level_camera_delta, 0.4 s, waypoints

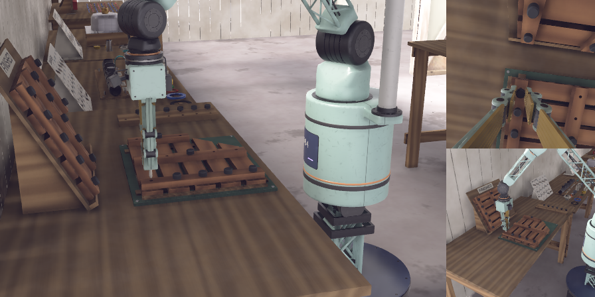R -187 512 1403, 0 100 0, -23 0 97, 20. Base. Camera 613, 0 33 94, 100 1 0

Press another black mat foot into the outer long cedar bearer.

R500514500501500500480 B500500500
